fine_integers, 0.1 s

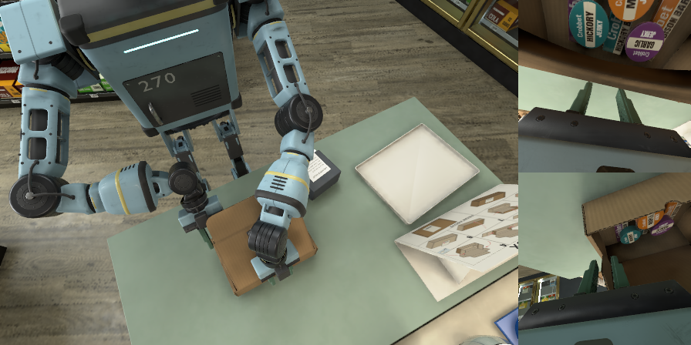R 470 -57 909, 63 7 -77, -5 100 4, 24. L 612 79 863, 25 4 -97, -14 99 0, 44. Base. Camera 730 31 1703, -46 11 -88, 35 93 -7
47026,-5653,90858,-447,24526,777,2382,61231,7858,86257,-1949,28774,326,4404,0,0,0

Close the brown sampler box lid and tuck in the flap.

45503,-6526,92153,-408,24624,664,2635,61350,7622,85005,-1685,28782,293,7684,10,21,-1
